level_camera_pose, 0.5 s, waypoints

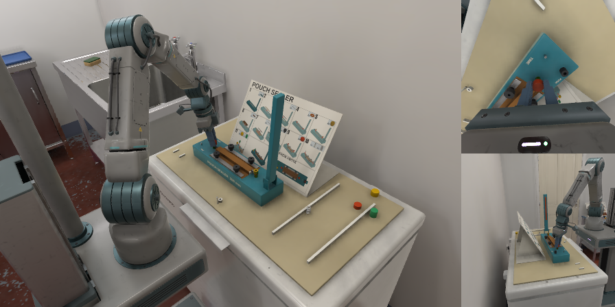R -107 667 1018, 17 98 -2, 12 0 99, 22. Base. Camera 764, -4 58 81, 100 6 0
R473667505517598498512500599022 B500500500

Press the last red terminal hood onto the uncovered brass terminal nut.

R473664505517598498512500599033
